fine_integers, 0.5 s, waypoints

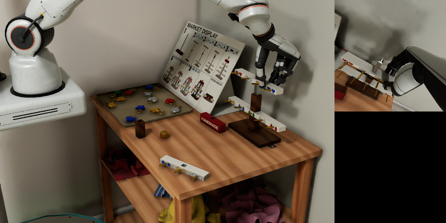R 747 -301 222, -2 13 -99, 100 0 -2, 24, tips 22 42 176, 34 88 178, 9 88 177, -15 61 79, -31 60 72. Camera -146 -1335 726, 41 81 -42, 89 -45 -1
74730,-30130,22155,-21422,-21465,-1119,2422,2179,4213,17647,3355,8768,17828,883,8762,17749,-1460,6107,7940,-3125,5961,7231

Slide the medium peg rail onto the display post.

74693,-30174,18019,-21453,-21479,-1147,980,2447,6628,16932,3172,7513,17435,823,7773,17340,-1495,6157,7900,-3059,5951,7232
